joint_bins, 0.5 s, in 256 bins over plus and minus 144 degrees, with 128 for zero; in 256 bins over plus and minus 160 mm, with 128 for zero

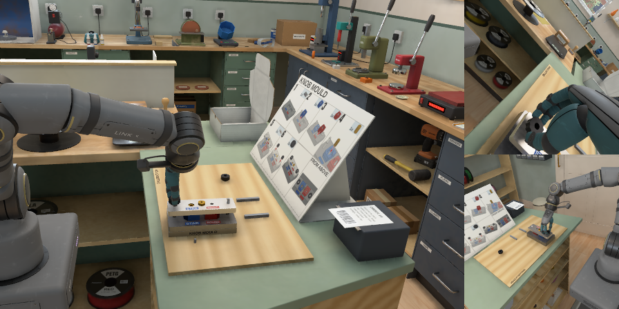R joints -96 -36 -92 112 1 63 -86, 397 30 944, 1 -1 -100, 3 100 -1, 19, tips 12 23 104, 20 55 105, 5 55 105. Torso joints 474. Base. Camera 305 -785 1398, 24 89 -39, 97 -23 5

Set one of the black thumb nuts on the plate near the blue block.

175 138 174 146 128 101 176 13 128 127 129 128 128 128 128 129 128 128 128 128 128
